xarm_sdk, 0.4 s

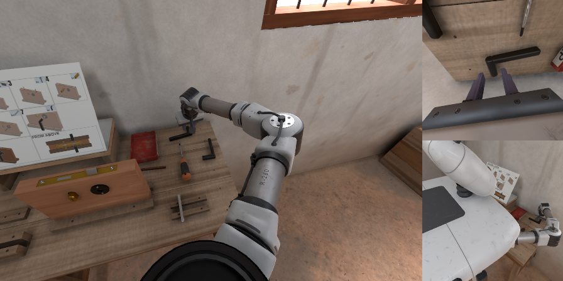R 907 41 48, 37 11 -92, -31 95 -1, 36. Base. Camera 250 -7 639, 68 -6 -73, -9 -100 0
arm.set_servo_cartesian([907.2, 40.7, 47.8, -179.5, 22.5, -161.6])
arm.set_gripper_position(277)
base.move(0.0, 0.0, 0.0)

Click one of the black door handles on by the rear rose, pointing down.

arm.set_servo_cartesian([917.5, 44.3, 17.4, -179.5, 22.4, -161.9])
base.move(-0.1, 0.1, 0.0)
